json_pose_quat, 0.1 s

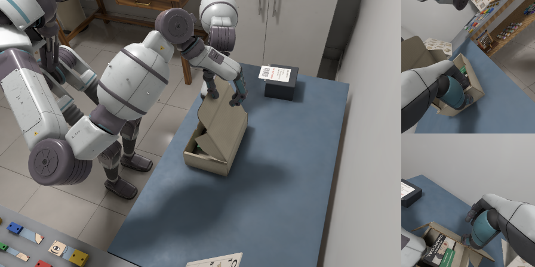R 731 -110 250, 1 0 -100, 100 3 1, 36, tips 21 31 153, 30 87 154, 6 87 154. L 653 -2 52, 18 -7 -98, -3 100 -7, 3, tips 21 -46 153, 30 -69 154, 5 -70 154. Base. Camera 973 -712 881, -31 55 -78, 91 40 -8
{"right": {"position": [0.731, -0.110, 0.250], "rotation": [0.003, 0.695, 0.719, 0.005], "gripper": 0.036, "thumb": [0.021, 0.031, 0.153], "index": [0.030, 0.087, 0.154], "middle": [0.006, 0.087, 0.154]}, "left": {"position": [0.653, -0.002, 0.052], "rotation": [0.092, -0.017, 0.995, -0.035], "gripper": 0.003, "thumb": [0.021, -0.046, 0.153], "index": [0.030, -0.069, 0.154], "middle": [0.005, -0.070, 0.154]}, "base": [0.000, 0.000, 0.000]}

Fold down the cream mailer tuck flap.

{"right": {"position": [0.708, -0.111, 0.236], "rotation": [0.034, 0.694, 0.719, 0.037], "gripper": 0.038, "thumb": [0.021, 0.029, 0.153]}, "left": {"position": [0.653, -0.001, 0.039], "rotation": [0.088, -0.017, 0.995, -0.032], "gripper": 0.000, "thumb": [0.025, -0.078, 0.139], "index": [0.029, -0.049, 0.146], "middle": [0.007, -0.058, 0.149]}}
